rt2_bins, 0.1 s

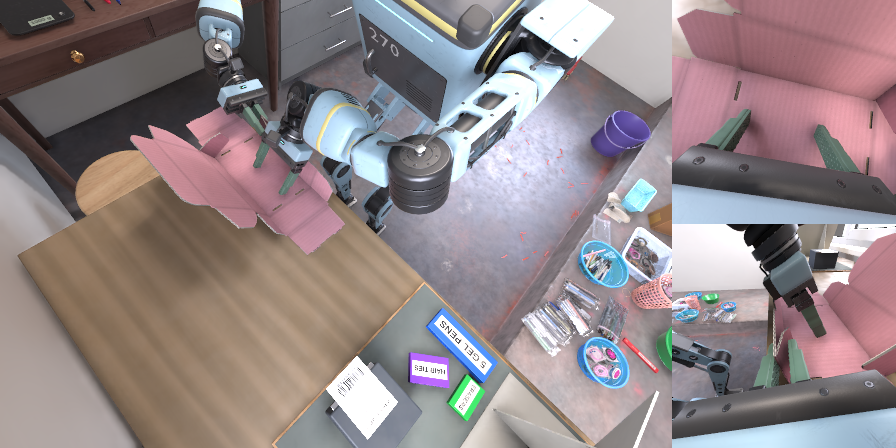R 398 -149 799, 8 94 -33, 98 -1 21, 14. L 469 -37 778, 51 -1 -86, -1 -100 0, 89. Base. Camera 741 332 1448, -40 -23 -89, -71 69 15

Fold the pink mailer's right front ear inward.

0 129 124 129 128 128 128 154 128 128 128 128 128 128 47 128 128 128
